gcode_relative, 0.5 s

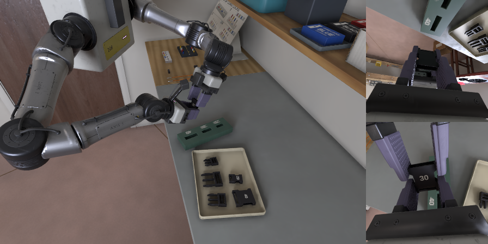R 464 -209 133, 55 69 -47, 78 -63 0, 38. L 481 -187 166, -29 -37 -88, 78 -63 0, 39. Camera 633 -827 642, -23 72 -66, 96 29 -2

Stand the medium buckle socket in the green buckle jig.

T1 G91 G1 X0.2 Y-0.3 Z-0.1 A0.0 B0.0 C0.0 S51.1
T2 G91 G1 X0.0 Y0.0 Z0.0 A0.0 B0.0 C0.0 S27.9
